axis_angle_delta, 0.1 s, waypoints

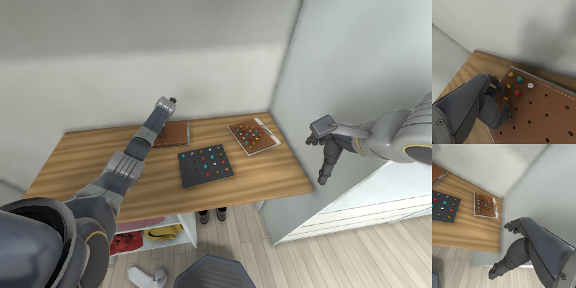R 390 -181 297, 0 0 -100, 100 2 0, 96, tips 15 -12 123, 21 106 124, 4 106 125, -13 107 122, -28 104 102. L 633 433 18, 0 0 -100, -11 -99 0, 6, tips 19 -32 106, 20 -60 108, 7 -45 63, -10 -42 57, -22 -41 52. Base. Camera 111 15 619, 65 13 -75, 19 -98 0

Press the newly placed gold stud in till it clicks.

right position: 0.0 0.0 0.0; rotation: -1.00 0.07 -0.02 0.4
left position: 0.2 -0.1 1.2; rotation: 0.77 0.62 0.17 0.4; gripper: 0.1; thumb: -0.2 -0.6 0.0; index: -0.2 0.4 0.0; middle: -0.1 0.2 1.1; ring: 0.1 0.2 0.9; little: 0.1 0.2 0.8
base: 0.0 0.0 0.0
